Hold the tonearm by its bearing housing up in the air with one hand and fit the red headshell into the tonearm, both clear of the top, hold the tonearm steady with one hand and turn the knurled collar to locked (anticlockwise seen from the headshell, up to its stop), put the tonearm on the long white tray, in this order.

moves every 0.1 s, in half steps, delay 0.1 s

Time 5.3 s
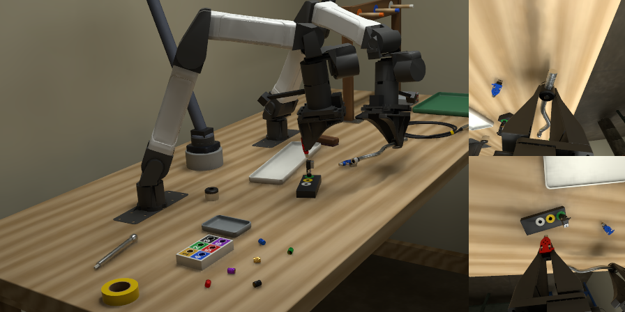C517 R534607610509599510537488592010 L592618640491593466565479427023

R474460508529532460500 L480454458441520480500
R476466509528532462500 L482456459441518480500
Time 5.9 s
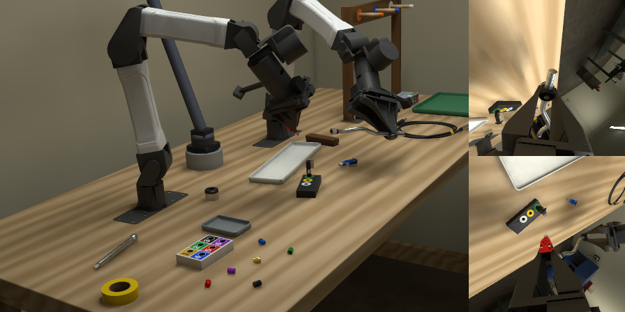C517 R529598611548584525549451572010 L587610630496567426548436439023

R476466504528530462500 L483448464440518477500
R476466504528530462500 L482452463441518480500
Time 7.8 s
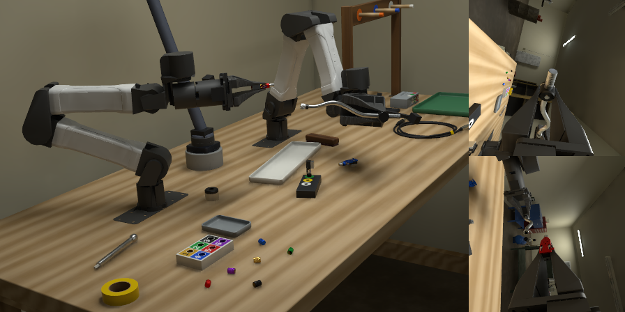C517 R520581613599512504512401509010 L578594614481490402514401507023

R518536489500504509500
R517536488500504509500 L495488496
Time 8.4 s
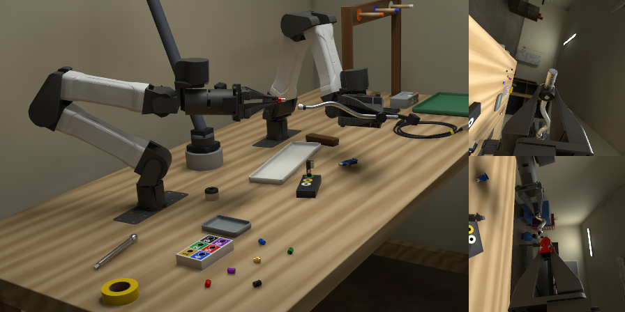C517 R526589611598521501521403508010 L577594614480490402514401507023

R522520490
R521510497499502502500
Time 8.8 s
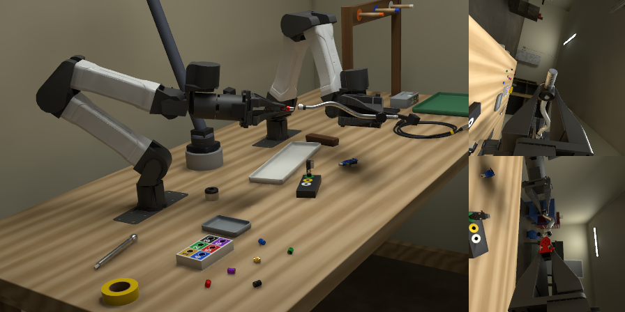C517 R529592611597525501525404507010 L577594614480490402514401507023

hold
hold
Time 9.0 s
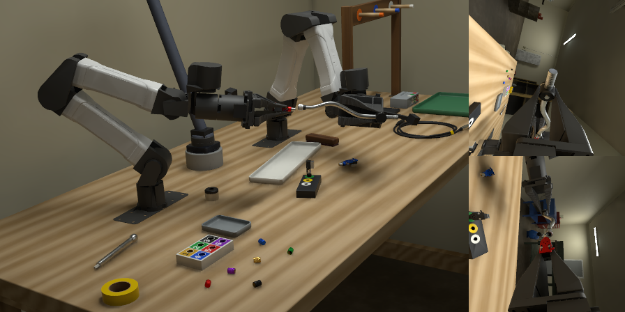C517 R529592611597525501525404508010 L577594614480490402514401507023

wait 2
L495486496495502491500
L497484497492502488500
L497484497494502489500
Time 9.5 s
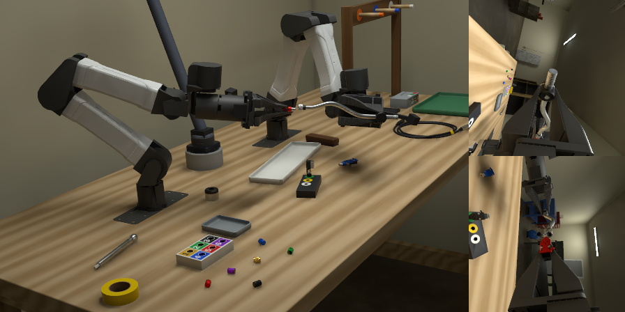C517 R529592611597525501525404508010 L577594614480491402513401507023

hold
hold
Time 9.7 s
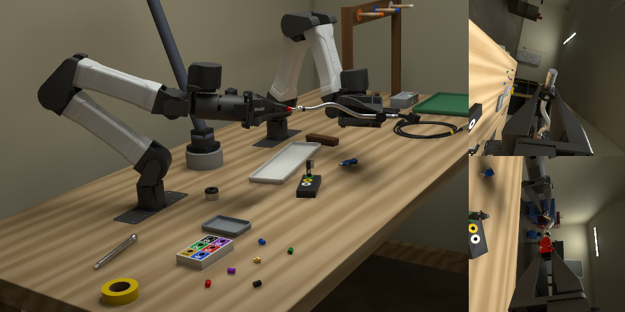C517 R529592611597525501525404508010 L577594614480490403511401507023

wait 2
L497486497495502498500
L499486497496502498500
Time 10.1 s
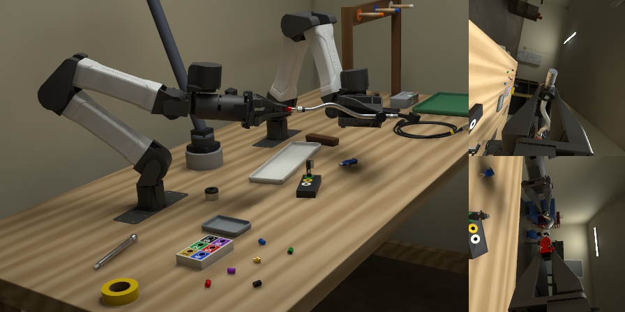C517 R529592611597525501525404508010 L577594614480490403511401507023

hold
hold
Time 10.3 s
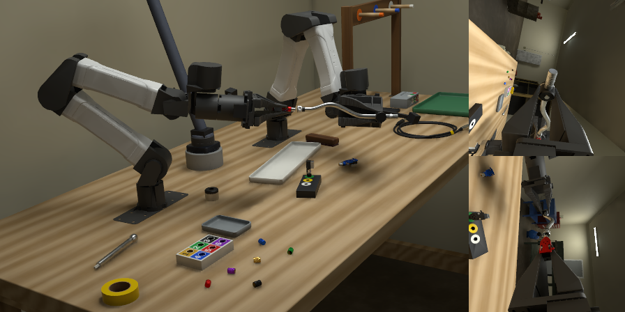C517 R529592611597525501525404508010 L577594614480490403511401507023

L497486497
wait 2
L500486496495500498500
L501486494495498498500
hold
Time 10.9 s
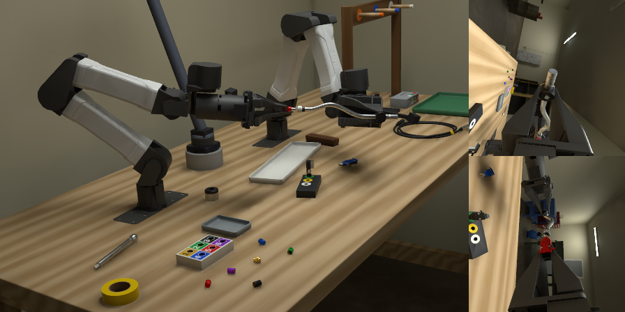C517 R529592611597525501525404508010 L577594614480490402512401507023

hold
L502486496
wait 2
L496486494
L494486493495502498500
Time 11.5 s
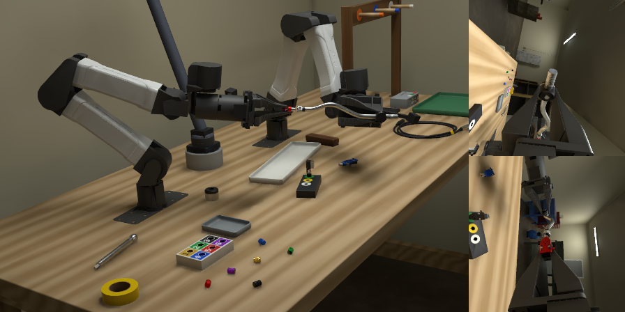C517 R529592611597525501525404508010 L577594614480490402512401508023

L491486491
L489486491495502498500
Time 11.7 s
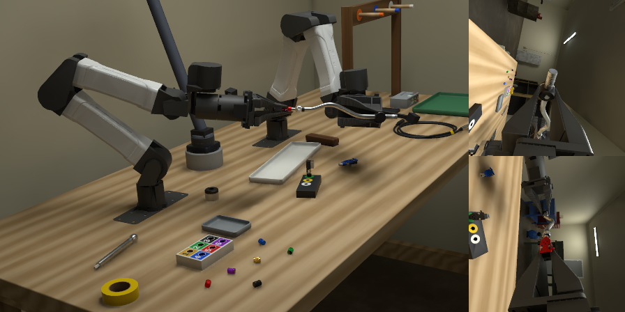C517 R529592611597525501525404508010 L577594613480490403512401508023

R507488499 L484484491495504498500
R512488499 L484484493495506496500
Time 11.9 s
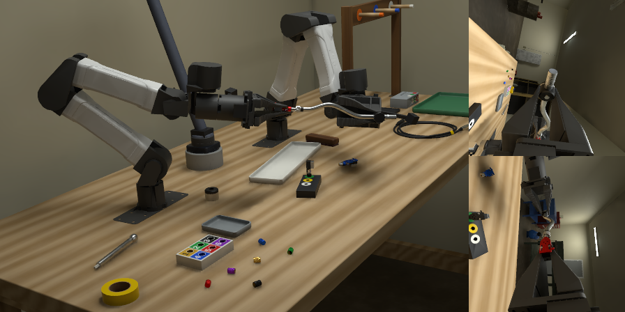C517 R529592611597525501525404508010 L576594613479490403512401507023

R514490498495502491500 L471482491494510495500
R518488495494504489500 L458480490493516492500
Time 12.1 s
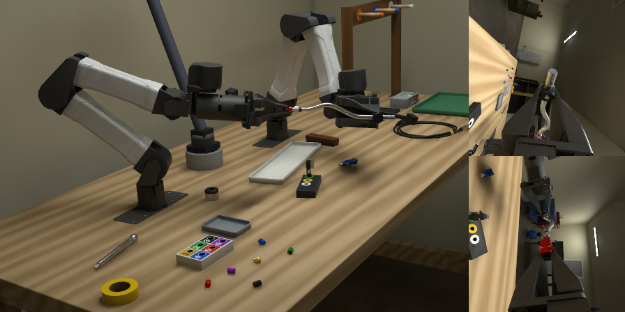C517 R530593610597525501525403508010 L575594613478490403512401507023

R517488492496504489500 L435476488492526490500
R511490490500504491500 L414476485491534485500
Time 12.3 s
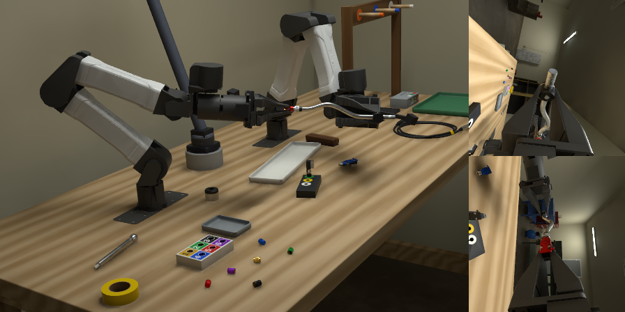C517 R531592610597523500523403509010 L575594613478490403512401508023

R509490489503504493500 L402474484491540485500
R509490489506504492500 L395474485492542483500
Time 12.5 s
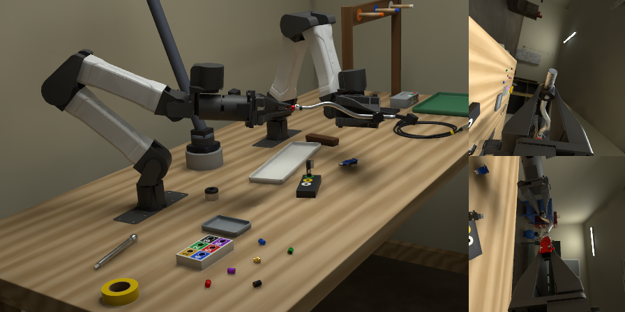C517 R532592610598522500522403509010 L574593613478489403512401508023

R508490488510502492500 L393476484492542483500
R508488488510502492500
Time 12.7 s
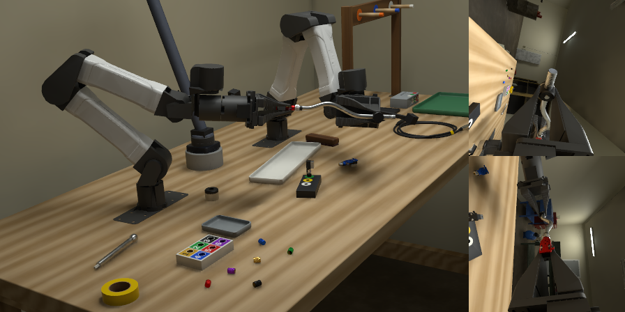C517 R532592610598522501522403507010 L574594612478490403512401508023

hold
hold
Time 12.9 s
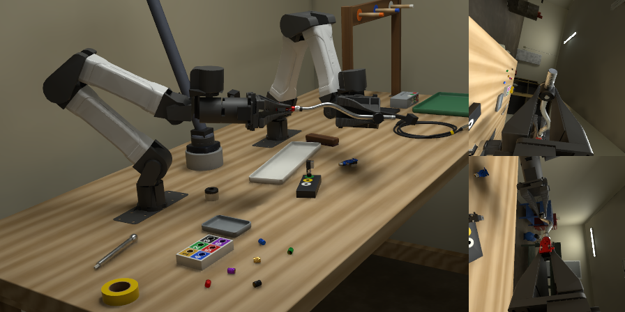C517 R532592610598521502521402506010 L574594612478490403512401508023

R503496493503504497500 L441478491493524490500
R501500494501504498532 L482482496494508493500
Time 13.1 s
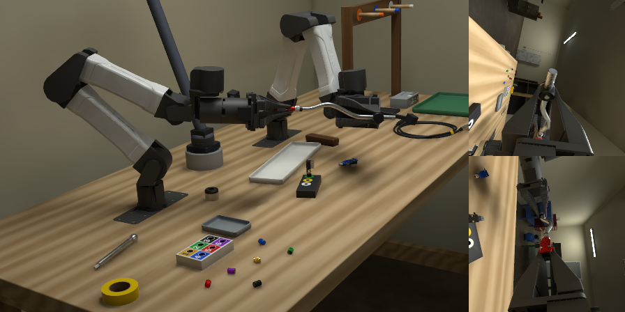C517 R532592610598521503521402506010 L574594612478490403512401508023

R501502494 L488482497494504495500
L488482497
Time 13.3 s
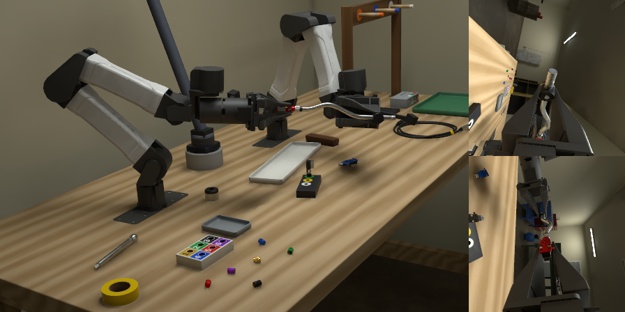C517 R532592609598521502521402506030 L575594612479490403512401507023

R500502496502502501500
R501502498502498501503 L489484499495504496500
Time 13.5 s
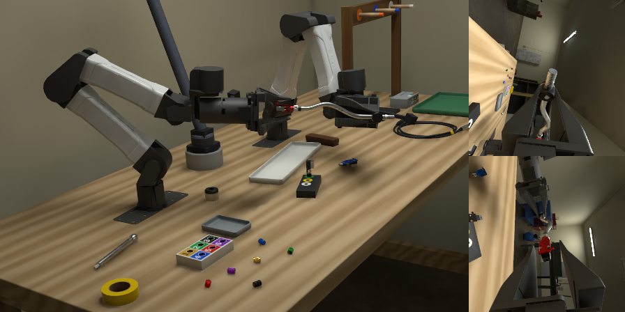C517 R532592609598520502520402506042 L574594612478490403512401508023

R501498507505480504500
R504492515507460508500 L494486499
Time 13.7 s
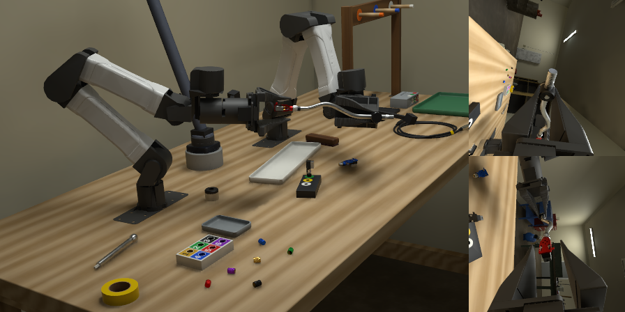C517 R532593610597522506521403506045 L574594612478490403512401508023

R511482514510446507500
R513476510512440503500
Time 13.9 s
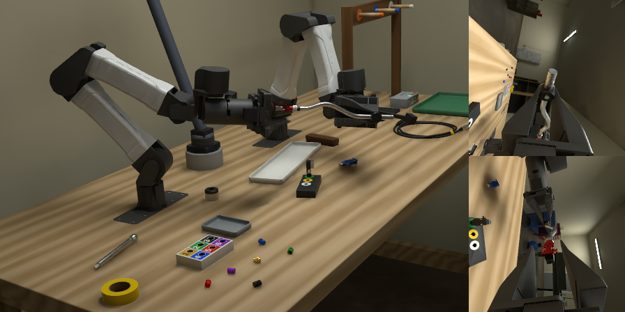C517 R532592612594524523524403507045 L574594612478490403512401508023

R513480506513438501500
R510484502510438502496
